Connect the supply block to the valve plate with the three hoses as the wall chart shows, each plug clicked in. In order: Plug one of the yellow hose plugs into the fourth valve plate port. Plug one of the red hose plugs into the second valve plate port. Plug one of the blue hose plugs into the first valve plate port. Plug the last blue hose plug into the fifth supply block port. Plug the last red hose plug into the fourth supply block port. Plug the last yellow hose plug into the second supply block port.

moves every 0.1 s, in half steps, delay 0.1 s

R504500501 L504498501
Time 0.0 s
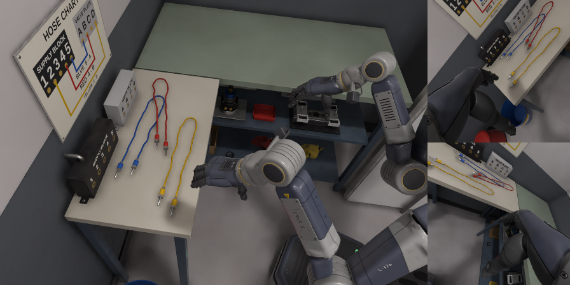C552 R586667418500600500412500547096t515488623i521606624m504606625r487607622l472604602e640667360 L515663347500600500588500452096t515512623i521394624m504394625r487393622l472396602e572666291

Rm500498500
Ri498500500m500481499r500489501l500498501
R502498501i496500500m500456485r500458494l502476507 L502498501
Ri495500500m502446462r502437467l506446496
Rm502461457r503451448l507440468
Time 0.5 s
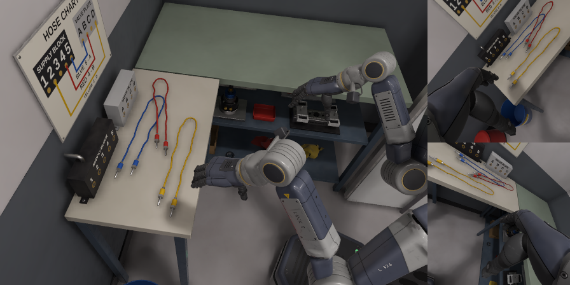C552 R586667418500600500412500548085t515488623i518605624m504570616r487575619l473587608e640667360 L515663347500600500588500452096t515512623i521394624m504394625r487393622l472396602e572666291

Ri498500500m502484471r502479458l505464455
Rl501490466
Rm500499494l500501485
Rm500500495r500500498
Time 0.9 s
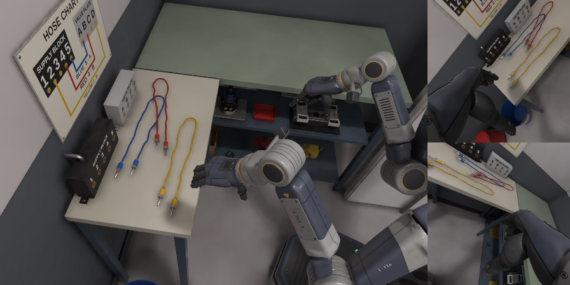C552 R586667418500600500412500548072t515488623i515605624m506544579r490539570l479538564e640667360 L515663347500600500588500452096t515512623i521394624m504394625r487393622l472396602e572666291

R504506501r500500498l500501497 L504504501
R504520501r500500498e502520501 L504518501e502520501
R502534501r500500498e497536500 L504534501e500536500
R502544501e500544500 L502544501e500544500
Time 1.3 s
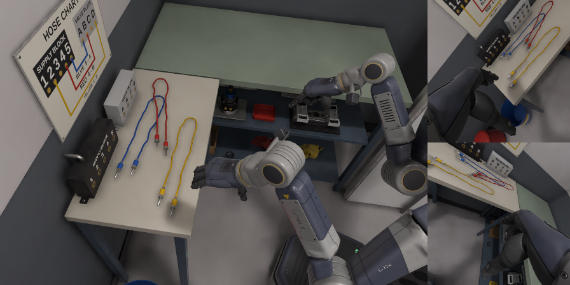C552 R586670418500600500412500548072t515488623i515606624m506544574r490539568l478539560e641671360 L516666347500600500588500452096t515512623i521394624m504394625r487393622l472396602e573670291

R502546501r500501499l501500500e504544501 L502546501e503544500
R503540500r500501499e502540501 L502540501e500540500
R504528501e490532497 L503524500e492532501
L504508501e492516501
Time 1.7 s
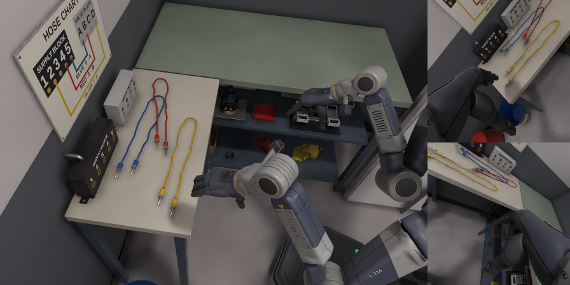C552 R586680418501600500412500547072t515488623i515606624m506544574r490540567l479539559e641680360 L515676347500600500588500452096t515512623i521394624m504394625r487393622l472396602e573679291

hold
hold
hold
hold
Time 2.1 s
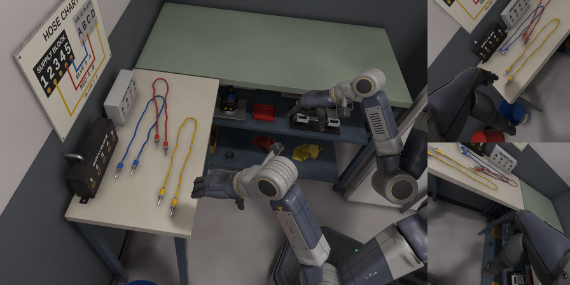C552 R586681418500600500412500548072t515488623i515606624m506544574r490540567l479539559e640680360 L515676347500600500588500452096t515512623i521394624m504394625r487393622l472396602e572679291

Rt500505501i500496501 L515482479504508501500
Rt500512502i500489502 L529462457510514500500
Rt500513501i500487501 L538450444513518499500
Rt500512500i500487500 L543444437513520499500e508490461
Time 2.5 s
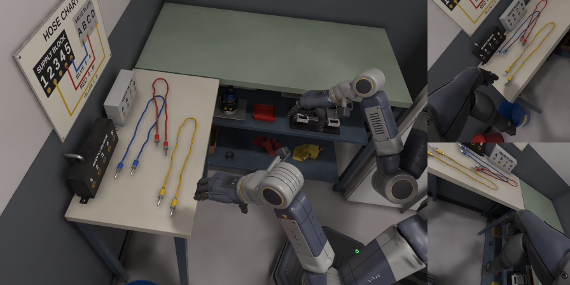C552 R586681418500600500412500547059t515496625i515597626m506544574r490540567l479539559e640680360 L519671341501600505584502446096t515512623i521394624m504394625r487393622l472396602e574680286

Rt500510500i500489500 L543442435513522499500e509476440
Rt500511500i500488500 L543442435512522497500e513462421
Rt500512500i500488500 L543444435514522495500e521454414
Rt500510500i500488500 L541444436514522495500e528452414
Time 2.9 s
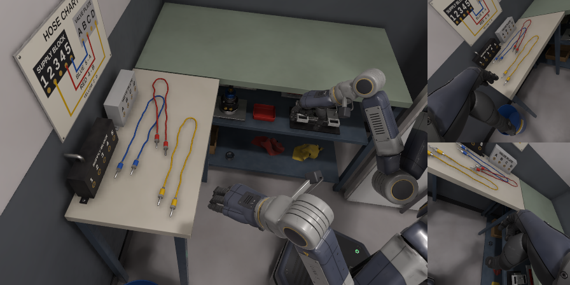C552 R586681418500600500412500548037t515511625i515581626m506544574r490540567l479539559e640680360 L528659326503599515574508434096t515512623i521394624m504394625r487393622l472396602e578673270

Rt500509500i500488500 L540444438514522495500e533448417
Rt500509500i500488500 L538448441512520497500e537448425
Rt500510500i500494500 L532458452510516497500e534456443
Rt500501499 L525468466508512496500e525468462
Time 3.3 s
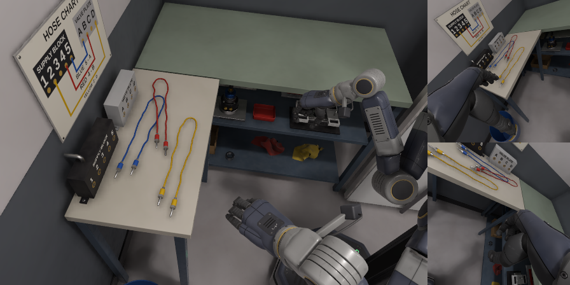C552 R586681418500600500412500548017t515523625i516566626m506544574r490540567l479539559e640680360 L536647313508597523563513424096t515512623i521394624m504394625r487393622l472396602e585662255

Rt500510498i501488497m500500499r500500498l500500499 L513482485e513482482
Rt500503500i500498500m500500501r500500499l500499500 L505494496e504494495
Rm500500501
Rt500504499i500498499m500500499l500500501
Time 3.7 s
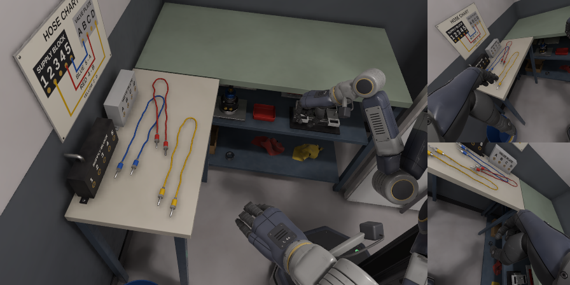C552 R586681418500600500412500548007t515529624i516560625m506544574r490540565l479539559e640680360 L538644310511596525561514422096t515512623i521394624m504394625r487393622l472396602e587660252

Rt500501500i499502500m500500499
hold
R504498501m500500501 L504498501
R504498501 L506498502
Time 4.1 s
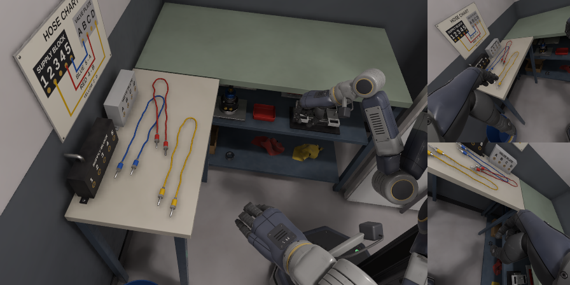C552 R586681418500600500412500547008t515530624i515563625m506544574r490540566l479539560e640680360 L539644310511596525561514422096t515512623i521394624m504394625r487393622l472396602e587660252

R504498501
hold
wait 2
R502498501
R499494502500500503500
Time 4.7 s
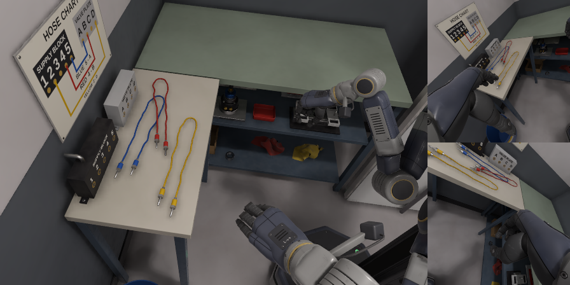C552 R586680418500600500412500548009t515530624i515563625m506544575r490540566l479539560e640680360 L539644310511596525561514422096t515512623i521394624m504394625r487393622l472396602e587660252

R493486500500500507500e495502506
R488478496500498510500e492504511
R485472497499498512500e489502512
R481466496499498514500e485500514
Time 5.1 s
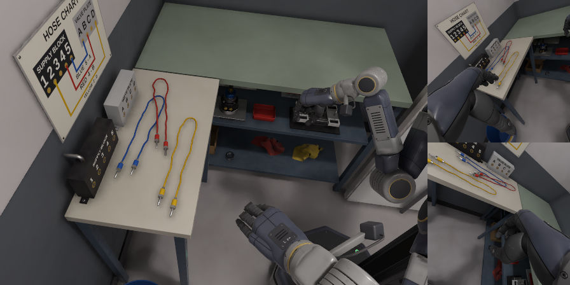C552 R583676417494600500412494547009t515530624i515563625m506544575r490540566l479539560e638681362 L539644310511596525561514422096t515512623i521394624m504394625r487393622l472396602e587660252

R476458495500498517500e483502517
R476452492500496520500e481502523
R474448491500496520500e480502525
R474444488502494521500e477502528
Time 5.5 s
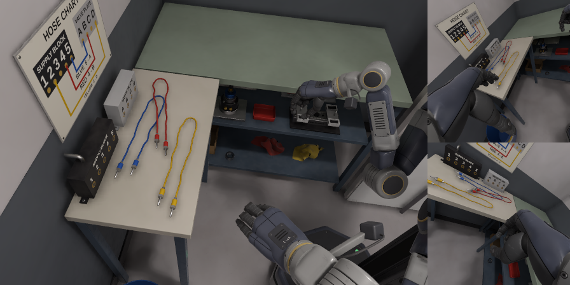C552 R576666415480598500412482544009t515530624i515563625m506544575r490540566l479539560e634681367 L539644310511596525561514422096t515512623i521394624m504394625r487393622l472396602e587660252

R475438484501492523500e476502532
R477436481502492524500e476502537
R480436476504490522500e476504540
R483438473504488522500e477502542
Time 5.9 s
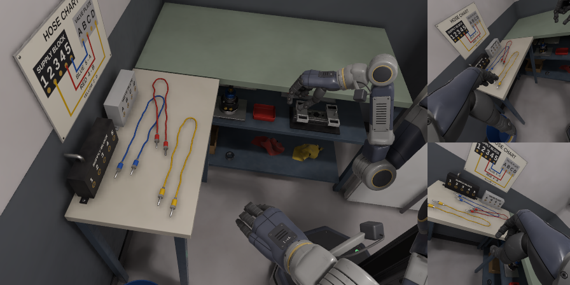C552 R570651411464593501414466538009t515530624i515563625m506544575r490540566l479539560e628681375 L539644310511596525561514422096t515512623i521394624m504394625r487393622l472396602e587660252

R486440468505486521500e479502546
R490446463507484517500e478502551
R492452460508484516500e481502553
R497462456508484513500e483502554
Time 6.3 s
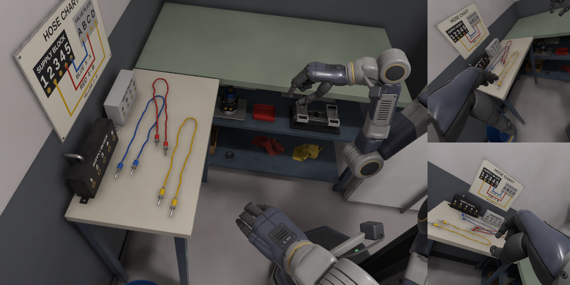C552 R566639403451587501416453526009t515530624i515563625m506544575r490540566l479539560e623681386 L539644310511596525561514422096t515512623i521394624m504394625r487393622l472396602e587660252

R500472453507482510500e485500558
R501480451509482509500e487498562
R499486450505484506500e490496562
R496494450502486504500e490494562
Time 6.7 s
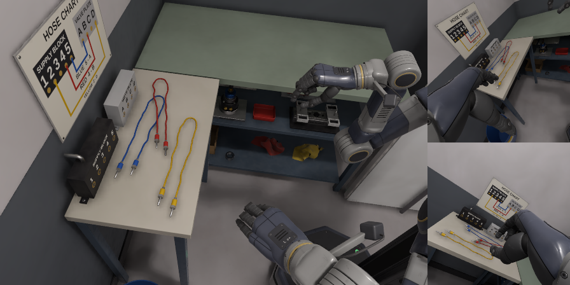C552 R565634391446584500417446512009t515530624i515563625m506544575r490540566l479539560e620681399 L539644310511596525561514422096t515512623i521394624m504394625r487393622l472396602e587660252

R494502451498488503500e491492563
R492508450490492503500e495490565
R490514453484494501500e498486568
R489522455480494498500e499484566
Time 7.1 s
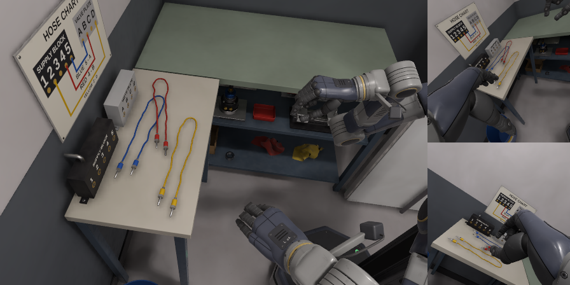C552 R562636380445583492417446510009t515530624i515563625m506544575r490540566l479539560e619678414 L539644310511596525561514422096t515512623i521394624m504394625r487393622l472396602e587660252

R488532459477496494500e503482564
R487540466477500491500e506480564
R492550474477502488500e511482560
R494560481477504484500e512482558
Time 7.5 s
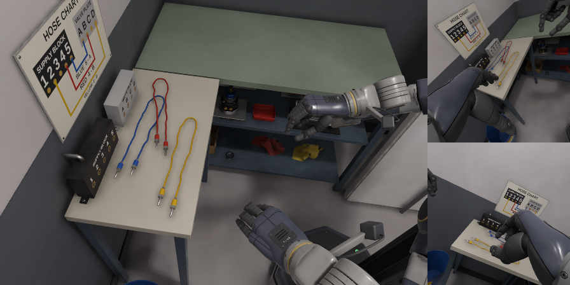C552 R559646371451584478413454518009t515530624i515563625m506544575r490540566l479539560e620674428 L539644310511596525561514422096t515512623i521394624m504394625r487393622l472396602e587660252

R495564489477508481500e513480554
R500568497478510479500e515482551
R502570504480512480500e518484547
R504568508482512480500e518484543
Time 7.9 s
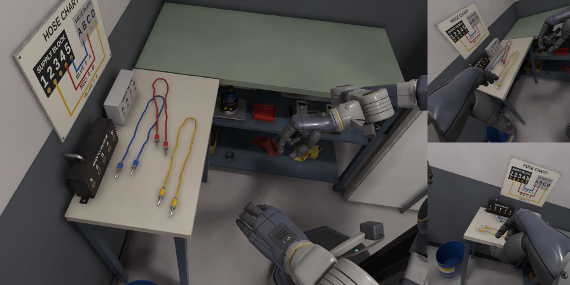C552 R558661370461586467409471531009t515530624i515563625m506544575r490540566l479539560e624671439 L539644310511596525561514422096t515512623i521394624m504394625r487393622l472396602e587660252

R506564512484512481500e517484537
R508560516486514482500e517486535
R510556517486514482500e515484531
R510550517489514485500e514488525
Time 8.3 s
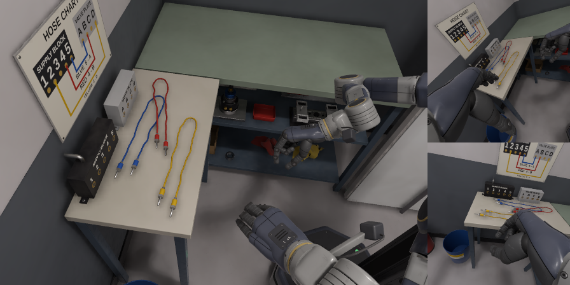C552 R560675372470587460410489543009t515530624i515563625m506544575r490540566l479539560e628667447 L539644310511596525561514422096t515512623i521394624m504394625r487393622l472396602e587660252

R508542516492512487500e511492518
R508532513493510490500e508492516
R507522510496508492500e505494514
R507514507496504495500e504496508
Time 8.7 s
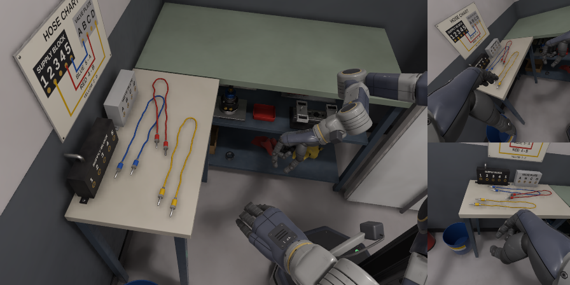C552 R561683375474587457414499551009t515530624i515563625m506544575r490540566l479539560e630666450 L539644310511596525561514422096t515512623i521394624m504394625r487393622l472396602e587660252

R504506505
hold
hold
hold
B504499502
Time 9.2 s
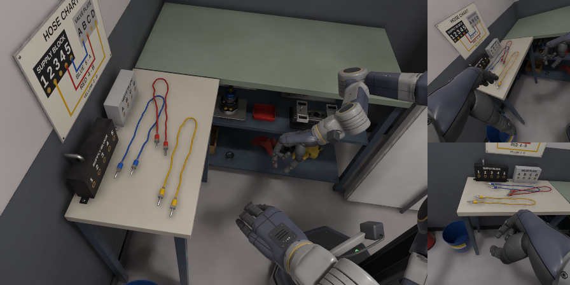C552 R561684376474586457414500551009t515530624i515563625m506544575r490540566l479539560e631666451 L539644310511596525561514422096t515512623i521394624m504394625r487393622l472396602e587660252

B511498506
B519496510
B526494513
B532493516
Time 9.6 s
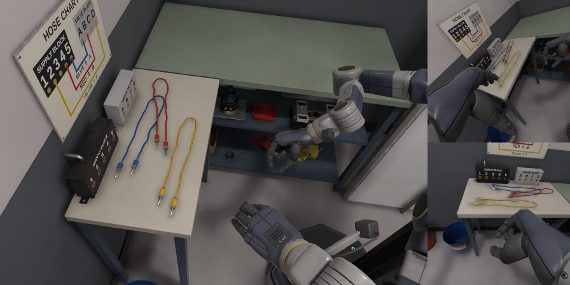C552 R555684377475586456413500549009t515530624i515563625m506544575r490540566l479539560e622666455 L534644311510596526563514424096t515512623i521394624m504394625r487393622l472396602e584660255

B538492520
B544490523
B549489525
B553489527
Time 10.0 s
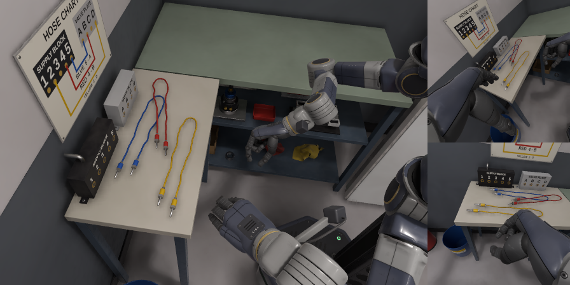C552 R538684382479586455410500543009t515530624i515563625m506544575r490540566l479539560e599666464 L522644315508596526568514428096t515512623i521394624m504394625r487393622l472396602e575660262

B555489529
B557489530
B558489530
B558488530
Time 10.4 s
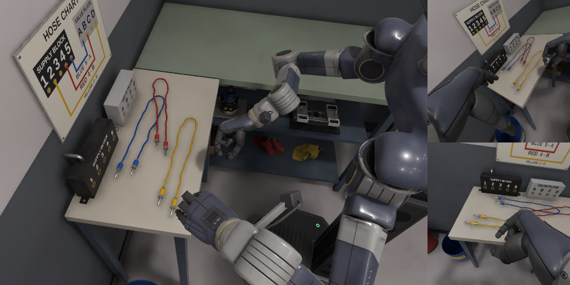C552 R514684387483586453406500534009t515530624i515563625m506544575r490540566l479539560e568666474 L505644318506596527574514435096t515512623i521394624m504394625r487393622l472396602e563660270

B556488529
B554489528
B551490526
B546490524
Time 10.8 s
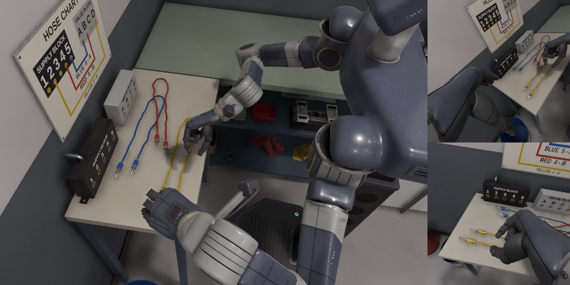C552 R492684389487586451403500526009t515530624i515563625m506544575r490540566l479539560e538666480 L488644320504596527580514441096t515512623i521394624m504394625r487393622l472396602e551660277

B541491521
B536492518
B529494515
B522495512
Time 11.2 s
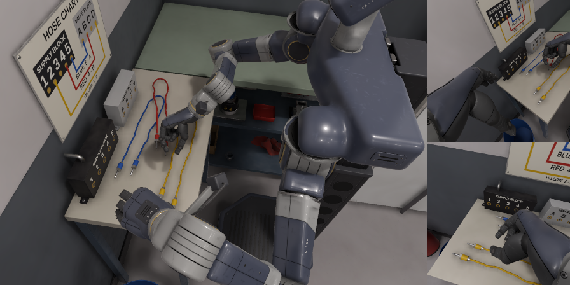C552 R477684390490586451402500520009t515530624i515563625m506544575r490540566l479539560e518666483 L477644320502596527583514446096t515512623i521394624m504394625r487393622l472396602e542660281

B515497508
B508498504
hold
hold
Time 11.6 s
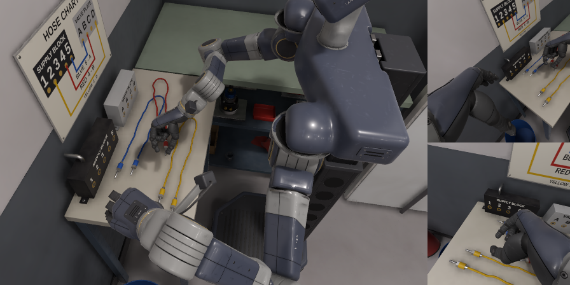C552 R473684389491586451402500518009t515530624i515563625m506544575r490540566l479539560e512666484 L475644320502596528584514447096t515512623i521394624m504394625r487393622l472396602e540660282

hold
R500500503
hold
hold
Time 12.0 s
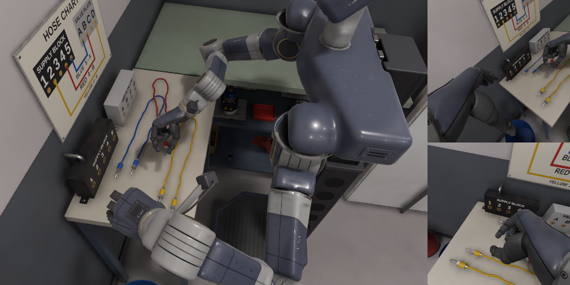C552 R473684389491586451402500518009t515530624i515563625m506544575r490540566l479539560e513666484 L475644320502596528584514447096t515512623i521394624m504394625r487393622l472396602e540660282

hold
hold
R504524501
R504552501
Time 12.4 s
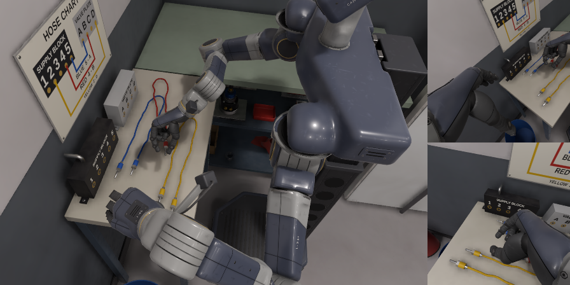C552 R474686389491586451402500518009t515530624i515563625m506544575r490540566l479539560e514667484 L475644320501596528584514447096t515512623i521394624m504394625r487393622l472396602e540660282

R504566501e527528507
R504570501e525526506
R504566501e524526505
R504556501e522522504
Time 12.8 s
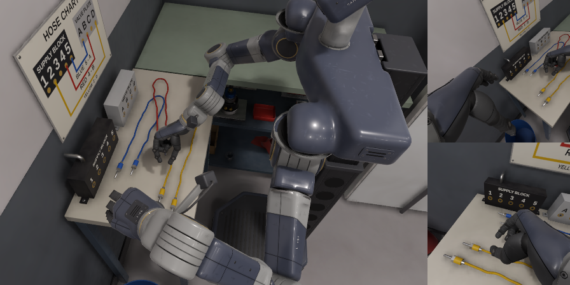C552 R474701389491586451402500518009t515530624i515563625m506544575r490540566l479539560e519673485 L475644320501596528584514447096t515512623i521394624m504394625r487393622l472396602e540660282

R503540502
R503526502
R503512502
R502502501
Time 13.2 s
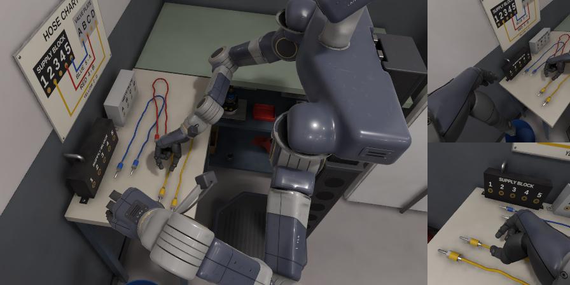C552 R474708389491586451402500518009t515530624i515563625m506544575r490540566l479539560e522676486 L475644320501596528584514447096t515512623i521394624m504394625r487393622l472396602e540660282

hold
hold
R500510490
R496522478
R494530474500498500500
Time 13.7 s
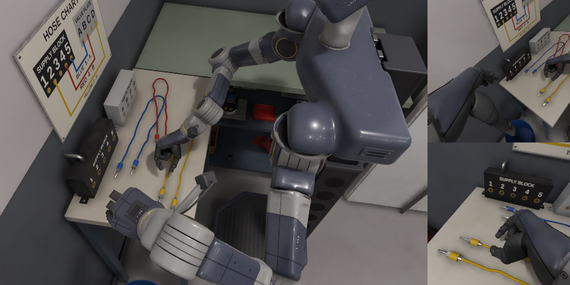C552 R474710387491586451402500518009t515530624i515563625m506544575r490540566l479539560e522677483 L475644320501596528584514447096t515512623i521394624m504394625r487393622l472396602e540660282

R495530476
R496528485e493502483
R499526492
R501524496
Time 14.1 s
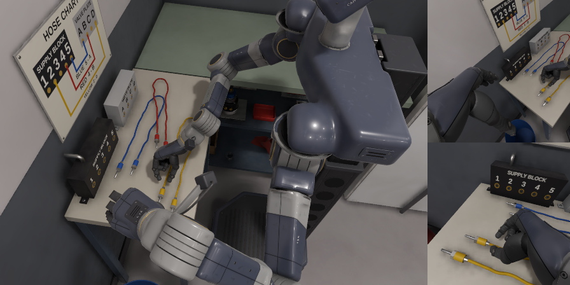C552 R472717382491587451402500518009t515530624i515563625m506544575r490540566l479539560e521678480 L475644320502596528584514447096t515512623i521394624m504394625r487393622l472396602e540660282

R503524500500500500500
R503518500
R502512501
R502506501
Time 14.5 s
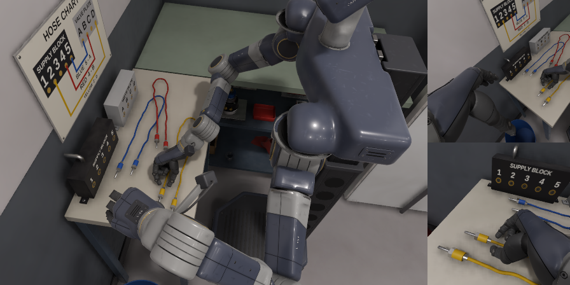C552 R472721382491587451402500517009t515530624i515563625m506544575r490540566l479539560e522680479 L475644320501596528584514447096t515512623i521394624m504394625r487393622l472396602e540660282

hold
hold
Rt499504500i500497500
Rt499505500i500496500
Rt499505500i500495500
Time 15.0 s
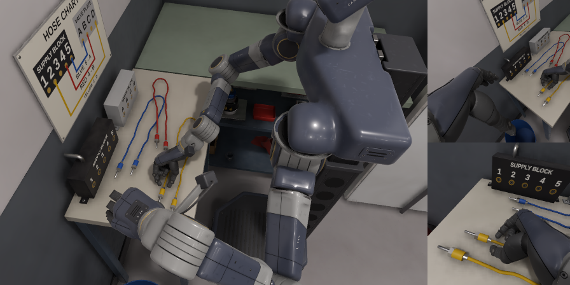C552 R472722382491587451402500517005t516532625i515561625m506544575r490540566l479539560e522680479 L475644320501596528584514447096t515512623i521394624m504394625r487393622l472396602e540660282

Rt499505500i501495500
Rt499505500i501495500
Rt499505500i501495500
Rt498506499i500495500
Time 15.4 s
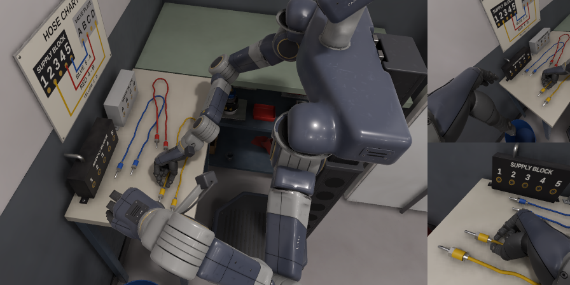C552 R472722382492586451402500517000t517536625i516555626m506544575r490540566l479539560e522680479 L475644320501596528584514447096t515512623i521394624m504394625r487393622l472396602e540660282

Rt498507499i500495499
Ri501494499
R502504501t498505498i500497499
Rt500520493i503481493m500500498r500500499l500500498
